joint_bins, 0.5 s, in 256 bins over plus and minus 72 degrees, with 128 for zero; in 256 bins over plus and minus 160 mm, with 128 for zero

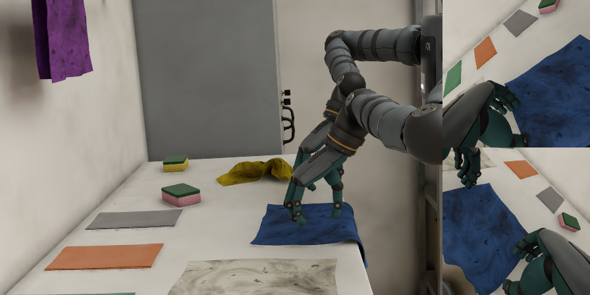R joints 96 50 -117 143 41 -66 91, 323 -82 57, -12 4 -99, 95 30 -10, 45, tips 15 17 125, 21 77 125, 4 77 125, -12 78 122, -28 80 109. L joints 56 58 -76 141 36 -84 79, 346 129 51, -9 -5 -99, -100 5 9, 46, tips 15 -17 124, 21 -77 125, 4 -78 126, -12 -78 121, -28 -80 110. Torso joints 769. Camera 380 1201 401, 13 -97 -19, -99 -11 -8

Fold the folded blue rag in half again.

114 111 133 128 119 95 169 121 128 128 128 128 128 128 128 128 128 128 128 128 128 128 128 123 133 125 130 117 136 126 122 128 128 128 128 128 128 128 128 128 128 128 128 128 128 128 128
